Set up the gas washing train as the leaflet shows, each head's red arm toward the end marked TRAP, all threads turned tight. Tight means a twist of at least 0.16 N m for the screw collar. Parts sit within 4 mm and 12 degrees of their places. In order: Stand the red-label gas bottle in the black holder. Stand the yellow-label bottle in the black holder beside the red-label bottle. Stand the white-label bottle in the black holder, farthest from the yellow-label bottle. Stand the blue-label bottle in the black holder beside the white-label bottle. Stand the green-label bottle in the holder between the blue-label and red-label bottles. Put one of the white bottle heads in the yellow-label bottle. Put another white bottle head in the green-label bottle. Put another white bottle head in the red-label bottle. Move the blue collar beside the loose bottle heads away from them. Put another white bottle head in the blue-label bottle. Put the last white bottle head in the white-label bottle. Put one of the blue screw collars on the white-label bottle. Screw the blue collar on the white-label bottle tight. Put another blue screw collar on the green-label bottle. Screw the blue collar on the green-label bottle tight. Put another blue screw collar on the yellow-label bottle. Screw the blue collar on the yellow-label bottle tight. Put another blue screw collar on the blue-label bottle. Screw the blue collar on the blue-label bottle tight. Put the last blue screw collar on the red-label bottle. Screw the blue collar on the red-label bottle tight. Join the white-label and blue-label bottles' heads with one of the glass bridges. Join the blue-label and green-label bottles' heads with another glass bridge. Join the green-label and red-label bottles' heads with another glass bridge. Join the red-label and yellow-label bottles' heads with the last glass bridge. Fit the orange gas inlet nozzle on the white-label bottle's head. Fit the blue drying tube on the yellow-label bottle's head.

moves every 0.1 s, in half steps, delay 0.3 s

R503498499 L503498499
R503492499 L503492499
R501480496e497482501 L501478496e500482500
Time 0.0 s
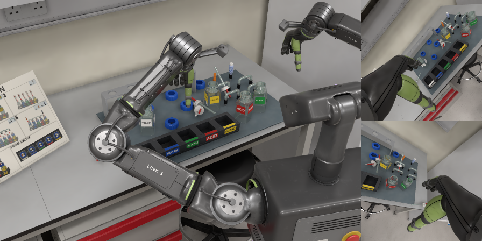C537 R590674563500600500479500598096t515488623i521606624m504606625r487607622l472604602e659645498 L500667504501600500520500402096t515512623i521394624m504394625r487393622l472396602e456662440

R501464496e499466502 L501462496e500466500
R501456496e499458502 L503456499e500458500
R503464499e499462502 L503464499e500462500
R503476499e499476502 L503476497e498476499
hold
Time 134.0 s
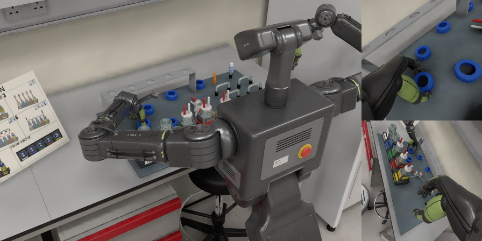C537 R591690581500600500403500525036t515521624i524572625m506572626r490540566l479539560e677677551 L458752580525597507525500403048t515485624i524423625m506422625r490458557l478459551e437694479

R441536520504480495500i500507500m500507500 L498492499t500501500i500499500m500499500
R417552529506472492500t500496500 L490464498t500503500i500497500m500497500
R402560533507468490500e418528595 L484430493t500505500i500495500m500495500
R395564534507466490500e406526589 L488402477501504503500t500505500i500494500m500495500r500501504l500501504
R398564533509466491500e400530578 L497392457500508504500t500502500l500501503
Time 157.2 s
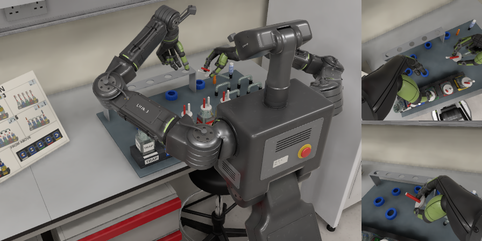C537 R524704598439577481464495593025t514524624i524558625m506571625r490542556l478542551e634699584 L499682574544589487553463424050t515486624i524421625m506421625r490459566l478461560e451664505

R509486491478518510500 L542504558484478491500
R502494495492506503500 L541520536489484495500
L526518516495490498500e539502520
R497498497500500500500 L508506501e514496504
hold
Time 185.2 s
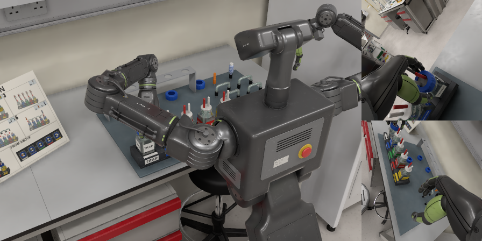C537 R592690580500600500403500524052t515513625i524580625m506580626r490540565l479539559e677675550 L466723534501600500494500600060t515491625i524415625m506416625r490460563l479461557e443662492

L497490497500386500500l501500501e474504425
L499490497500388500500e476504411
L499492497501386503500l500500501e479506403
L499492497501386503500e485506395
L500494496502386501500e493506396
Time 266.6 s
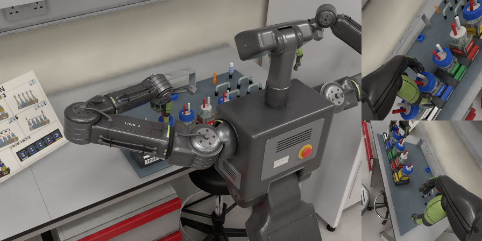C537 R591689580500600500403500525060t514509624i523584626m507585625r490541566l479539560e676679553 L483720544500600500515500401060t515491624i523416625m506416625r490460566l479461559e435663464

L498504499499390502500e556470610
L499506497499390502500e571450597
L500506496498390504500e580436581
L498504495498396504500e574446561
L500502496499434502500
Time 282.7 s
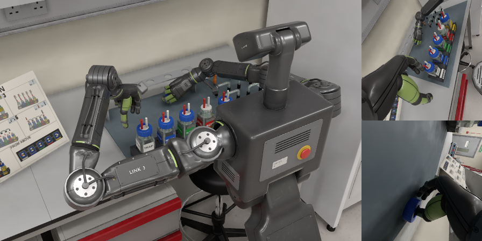C537 R482754626435560546450511414024t515527624i524566625m506566626r490540566l478539560e583703584 L459690505501600500472500404061t515491625i523415625m506415625r490460566l479461559e443680420

R519492471476506474500e485464504
R517492472474506471500
R517492472474508471500
R517492472474508471500
R519494471474506471500
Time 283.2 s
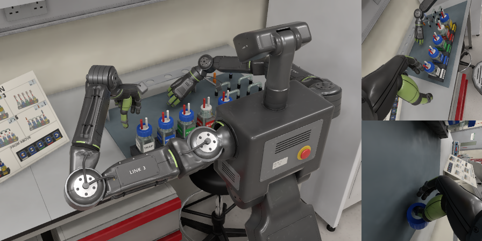C537 R488754617452580537448507415025t515527624i524566625m506566626r490540566l478539560e587695587 L459690505501600500472500404061t515491625i523415625m506415625r490460566l479461559e443680420

R522494470475504472500
R523496468476504474500t500501500
R524496467481504479500
R524498465483504484500
R521500472490502489500t504502500e501490503
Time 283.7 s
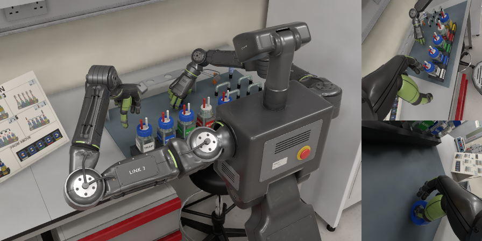C537 R494753609478596517444502417025t513527624i524566625m506566626r490540566l478539560e579691585 L459690505501600500472500404061t515491625i523415625m506415625r490460566l479461559e442680420

R513500486495500496500t506502500e497492501
Rt507502500e496502500
R503502499t506501501
hold
hold
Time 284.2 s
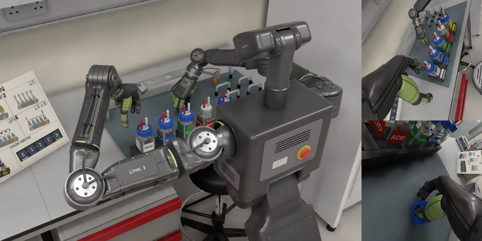C537 R498753602488599508443500418024t513528624i524566625m506566626r490540566l478539560e579688585 L459690505501600500472500404061t515491625i523415625m506415625r490460566l479461559e443680420

Rt506500500
hold
R500500500
R496496500t506499500
R491492500t506499500
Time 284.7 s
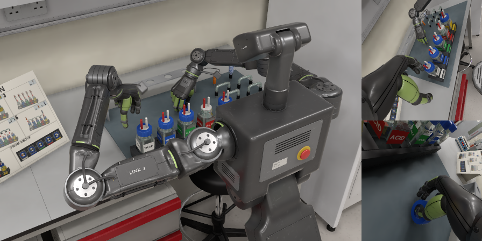C537 R498752602488599508442500418023t514528625i524566625m506566626r490540566l478539560e579688585 L459690505501600500472500404061t515491625i523415625m506415625r490460566l479461559e442680420

R488490501
R488490503t501500500
R488494503t499500500
R488496503t496500500
R486498502t496500500
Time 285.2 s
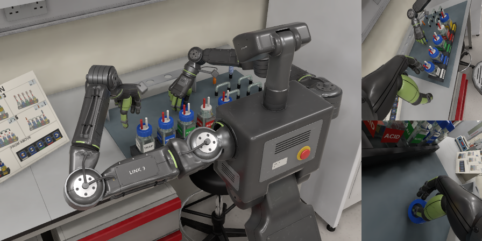C537 R495751603489599508443500418024t520527624i524566625m506566626r490540566l478539560e575688584 L459690505501600500472500404061t515491625i523415625m506415625r490460566l479461559e442680420

R488500503
R488502503t498500500
R487504505t499500500
R488504503e417514435
R495500496e428514440
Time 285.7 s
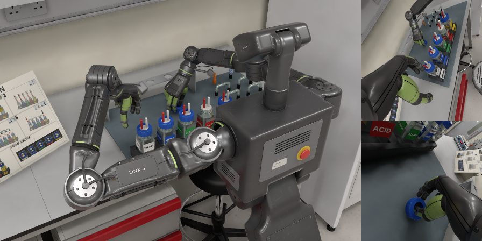C537 R491751604488599507443499418024t516527624i524566625m506566626r490540566l478539560e568690580 L459690505501600500472500404061t515491625i523415625m506415625r490460566l479461559e442680420

Re465506469
hold
R505498498
hold
hold
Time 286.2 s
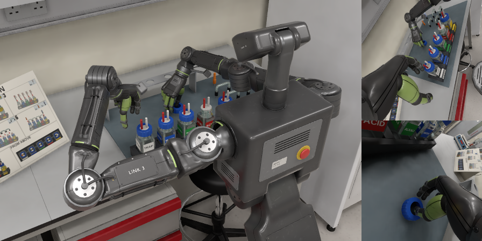C537 R488752604488599507443499418024t515527624i524566625m506566626r490540566l478539560e553693568 L459690505501600500472500404061t515491625i523415625m506415625r490460566l479461559e443680420

R503494497 L503498499t500501500i500499500m501499500
R504486500e536488531 L507502510t500509500i500491500m501491500
R508474497500502500500 L512508523499498502500
R514468498 L515510531499496502500m500493500
R512468497499502502500 L515508531500496500500
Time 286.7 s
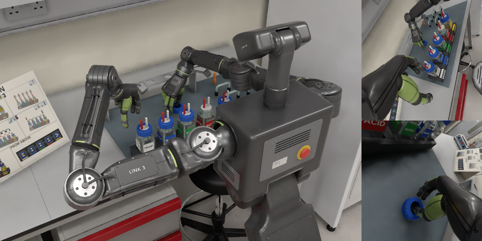C537 R488752604489599507443500418024t515527624i524566625m506566626r490540566l478539560e553692568 L459690505501600500472500404062t515492625i523415625m506415625r490460566l479461559e442680420

R513468495497504501500 L514510528500496500500
R526468490498508499500 L513514534502496501500
R543472486498514499500 L517518545502494501500
R554472487497516501500 L521518551500494500500
R554472487495516502500 L521518551500494500500
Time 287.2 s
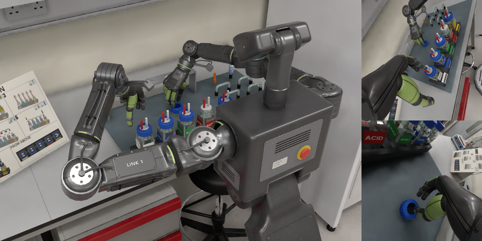C537 R491744604489599507440499420024t515527624i524566625m506566626r490540566l478539560e567686580 L462693514500600499475499403079t515500625i523406625m507406625r490460566l479461559e440677425

R566464483496520500500 L524524563502492501500
R585452476494528499500e616452519 L530534585502490501500e484468580
R602444473494534499500 L536540601502488501500
R609442472494534499500 L539542609502488501500
R610442470492534499500 L541544610502488501500
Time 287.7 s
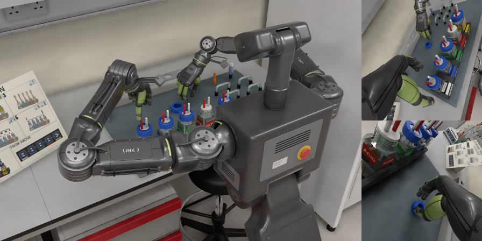C537 R506736601491599507427498432024t515527624i524566625m506566626r490540566l478539560e592678590 L467700530500600499482499402079t515500625i523406625m507406625r490460566l479461559e436672437

R608440469492534499500e621458468 L539544609502488501500
R607440471495534498500 L537544610502486501500e520490623
R607440471495536498500 L537544610502486501500e530492620
R607442471493536497500 L537542610504486502500
R607442471493534495500 L537542610504488502500
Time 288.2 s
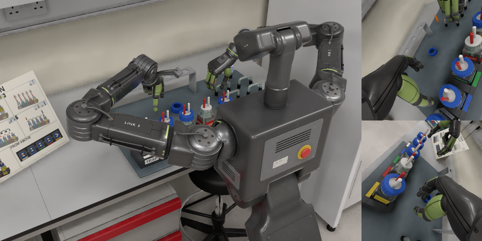C537 R535720594493600505408496460024t515527624i524566625m506566626r490540566l478539560e629665587 L477712560501600498493499400079t515500625i523406625m507406625r490460566l479461559e435665468

R607440471495534496500 L536544612502488501500
R606440473495534496500 L534544611502486501500
R606440473496536494500 L533552602504486502500
R606442473496536494500 L528566589504488502500e567538582
R597444473496532494500 L518576563502492501500e553544558
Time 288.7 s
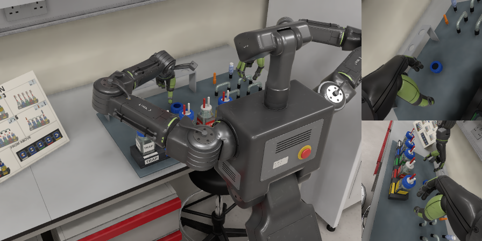C537 R565704587496600502400496493024t515527624i524566625m506566626r490540566l478539560e660665570 L486724591501600499505498400079t515500625i523406625m507406625r490460566l479461559e446667499

R582452477498526495500 L506578527e528544530
R556466483498518495500 L498560504
R524482491498508495500 L495526496
R505492498
hold
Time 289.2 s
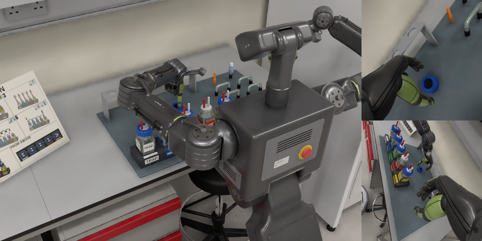C537 R590690581498600501403498523024t515527624i524566625m506566626r490540566l478539560e675679554 L492744609500600499512499401079t515500625i523406625m507406625r490460566l479461559e460678518

hold
R502498496500500500500 L501498498
L499500497t500496500i500506500m500505500
L496512500
L493526501t500496500i500506500m500505500
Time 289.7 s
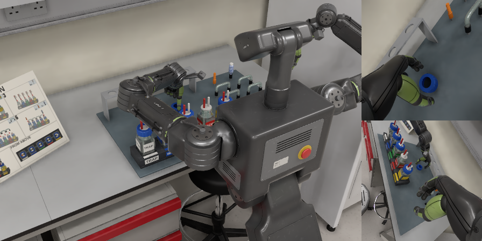C537 R592689581500600500403500525024t515527624i524566625m506566626r490540566l478539560e676680553 L492745609500600499512499401079t515500625i523406625m507406625r490460566l479461559e461680518

L496532500503500499500t500496500i500506500m500505500
L498530499t500496500i500506500m500505500
L499516497t500496500i500505500m500505500
L499502497t500496500i500505500m500505500
L499498497t500496500i500505500m500505500
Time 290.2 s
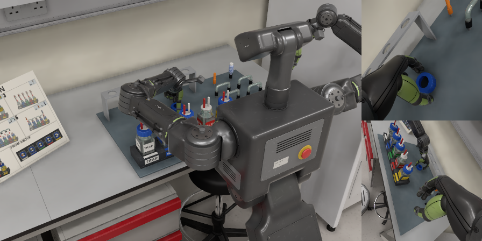C537 R592689581500600500403500525024t515527624i524566625m506566626r490540566l478539560e676680553 L491751609500600500512500401066t515495625i523415625m506413625r490460566l479461559e461683518

Lt500496500i500505500m500505500
Lt500496500i500505500m500505500
Lt500496500i500505500m500505500
Lt499500500i500499500m500505500
Li501500500m500501500
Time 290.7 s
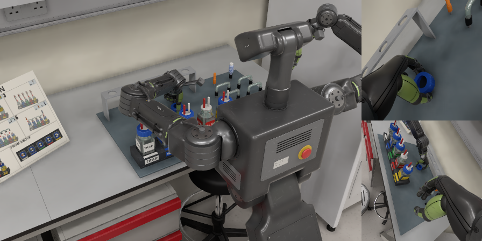C537 R592689580500600500403500525024t515527624i524566625m506566626r490540566l478539560e676680553 L491753610500600501512501401052t515489625i523423625m506421626r490460566l479461559e461685518

Lt500494500i500503500m500502499
L499492497t501487499i499506499m500504498r500500497l501499498
L499466497t501483498i499507499m500507498
L499432497t501485498r500500497l501500497
L499402497t501484498i499508499m500508498r500500497l500500498e498444499
L499386497t501485498l500500498
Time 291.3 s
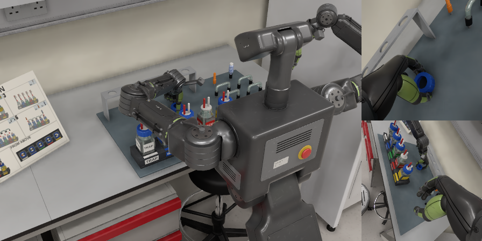C537 R592689580500600500403500525024t515527624i524566625m506566626r490540566l478539560e676680553 L491752610500600500512500401048t515488625i524425625m506424625r490460564l479461558e461684518

L500378496499498502500r500500497l500500498
L502380490497496501500
L514384473500488500500r500500497l500499498e504434486
L527398453500476500500e505430483
L547426429500462500500r500499498l500499498e510432483
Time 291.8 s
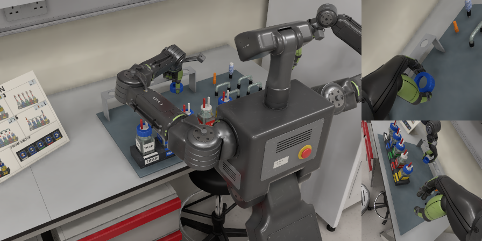C537 R592689580500600500403500525024t515527624i524566625m506566626r490540566l478539560e676680553 L491724609500600500513501401048t515487624i524425625m506424625r490460560l479461555e460671516

L559456410500452500500e516440488
R499498497 L564480399500448500500e526448496
L567494398498446499500r499499499l500499499e536456507
L567500398498444499500e547460517
L565502402498446499500e554466522
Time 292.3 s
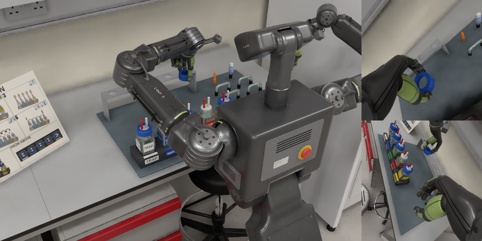C537 R592689580500600500403500525024t515527624i524566625m506566626r490540566l478539560e676680553 L503704592500600501543501410047t515487624i524425625m506424625r491459557l478459552e461653512

L553508421497456501500r500499499
L537516442499470502500
L519514467498484499500
L504504486498494499500
hold
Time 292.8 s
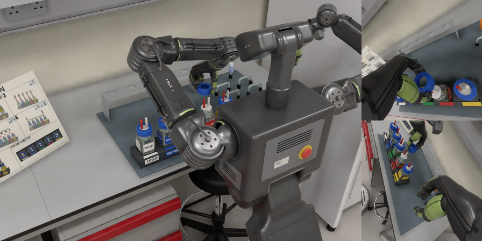C537 R592689581500600500403500525024t515527624i524566625m506566626r490540566l478539560e676680553 L519705569500600501579501438048t515487624i524425625m506424625r490458556l478458551e473643515

hold
hold
hold
hold
L500500496
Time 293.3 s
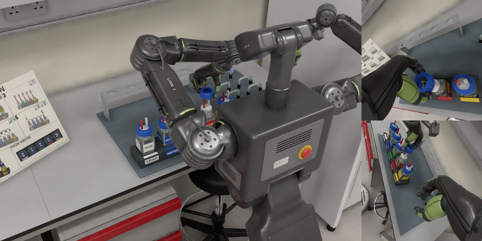C537 R592689581500600500403500525024t515527624i524566625m506566626r490540566l478539560e675680553 L520706566500600500581500442047t515487624i524425625m506424625r490458556l478458551e475643516

hold
hold
hold
L496514500
L495532502
L497550501
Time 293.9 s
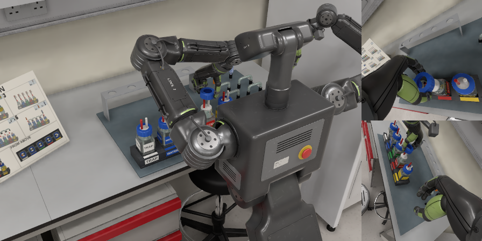C537 R592689581500600500403500525024t515527624i524566625m506566626r490540566l478539560e676680553 L521706566500600500581500442047t515487624i524425625m506424625r490458556l478458551e475643516

L499560497
L500554496
L500538496501508498500e499516506
L500520496501548498500e469504482
L502506496501590498500e434506457
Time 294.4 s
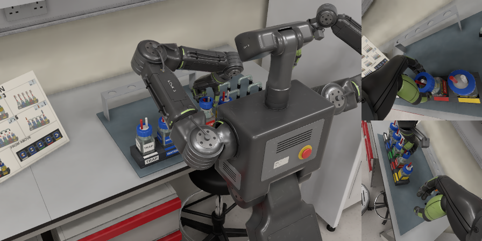C537 R592689581500600500403500525024t515527624i524566625m506566626r490540566l478539560e676680553 L520718566500600500581500442047t515487624i524425625m506424625r490458556l478458551e475649520

L502504495498610499500
L502506495498614499500e416524437
L502504495501606498500
L503504493501594498500e450514450
L503504493501586498500e467508461
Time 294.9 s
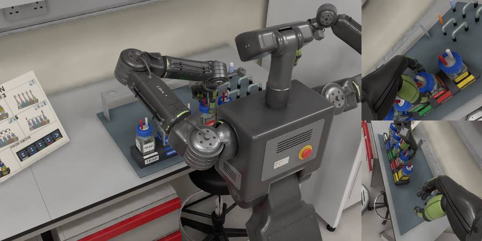C537 R592689580500600500403500525024t515527624i524566625m506566626r490540566l478539560e676680553 L520722567500600500529500404047t515487624i523425625m506424625r490458556l478458551e463652512

L501504492501576498500
L501504494501570498500
L501504494501568498500
L502504495501572498500e483582510
L502504496498576499500m500507499r500499500e488606521
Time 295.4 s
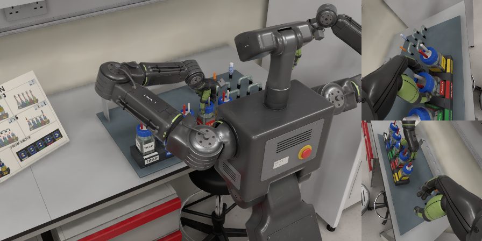C537 R592689581500600500403500525024t515527624i524566625m506566626r490540566l478539560e676680553 L521722566500600501450501413047t515487624i523425625m506424625r490458556l478458551e450655500

L500504496498578499500
L501504494500588500500
L501504494500600500500
L499504493498608499500
L498504495498614499500e569520572
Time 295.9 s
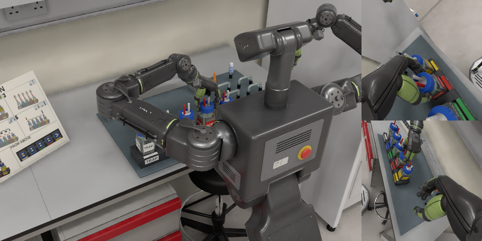C537 R592689581500600500403500525024t515527624i524566625m506566626r490540566l478539560e676680553 L521722566500600500406500466047t515488624i523426625m506425625r490457556l478458551e448673503

L498504495498616499500
L498504495498616499500e586500567
L498504495498616499500e590474559
L497504497500616500500t499484498i500507499e586446547
L497504497500616500500e580446536
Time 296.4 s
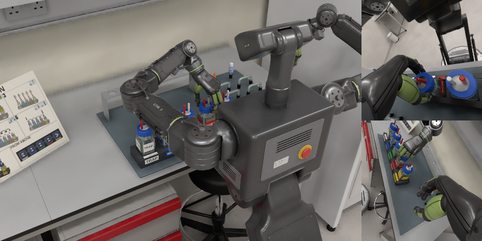C537 R592689581500600500403500525024t515527624i524566625m506566626r490540566l478539560e676680553 L520722565500600500422500562047t516488624i523426625m506425625r490457556l478458551e463681520

L496504498500612500500e572446525
L496502498497576501500e551458514
L499502497497532501500
hold
hold
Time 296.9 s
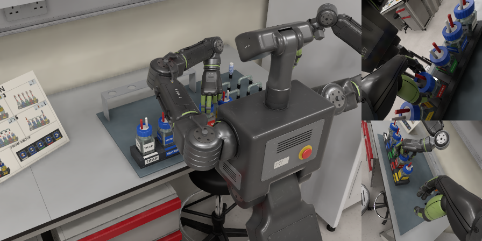C537 R592689580500600500403500525024t515527624i524566625m506566626r490540566l478539560e675680553 L520722565500600500513500599047t516487624i524425625m506425625r490457556l478458551e483669531

Lt499487499i500506499m500505499
Lt500494500i500503500m500502500
Lt500501500i500499500m500499500
Lt500503500i500497500m500497500
L499502497t500504500i500495500m500495500
Lt500505500i499491500m500492500r500502503l500501501
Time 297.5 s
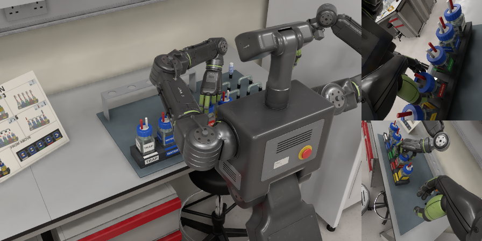C537 R592689581500600500403500525024t515527624i524566625m506566626r490540566l478539560e675680553 L520722565500600500520500598048t515488624i525425626m506424625r490457556l478458551e486666531

Lt500502500i499493500m500494500r500503504l501503503
Lt500499500r500502506l501502505
Lr500500504
Lr500500503l500500502e506492501
Lr500500502l500500502e510478498
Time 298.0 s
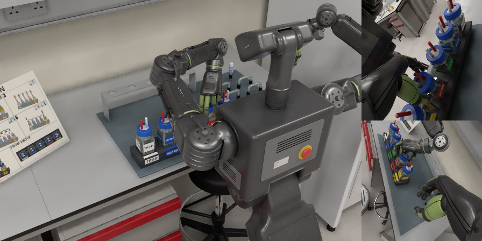C537 R592689581500600500403500525024t515527624i524566625m506566626r490540566l478539560e675680553 L520723566500600499520501598062t515493624i524416626m506416625r490459559l479461553e486667531

Lr500500502e515474500
L500496496502470501500r500500502l500500502e492502499
L502492496502424501500r500500502l500500502e456542491
L497492497500396500500
L495492498500388500500
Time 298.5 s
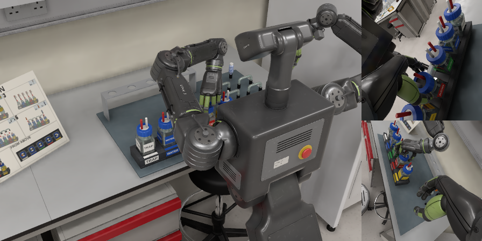C537 R592689581500600500403500525024t515527624i524566625m506566626r490540566l478539560e676680553 L520723566500600500517500598061t515491624i524415625m506416625r490459564l479461558e487663531

L499490497502386501500
L502490495502386501500
L502492495501386498500e417488435
L500492496501386498500e426474430
L499494497503386499500e438460427
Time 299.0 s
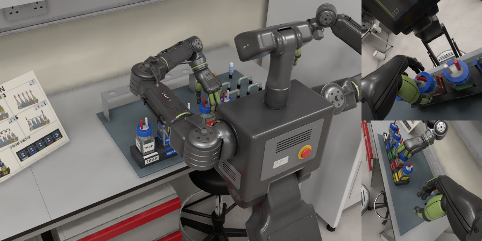C537 R592689581500600500403500525024t515527624i524566625m506566626r490540566l478539560e675680553 L520721566499600500428499569061t515491624i524415625m506416625r490459566l478461559e470669524

L499496497503386499500
L500496496503396499500e478428440
L500496496503408499500
L500498496502418501500e537390470
L500500496500442500500
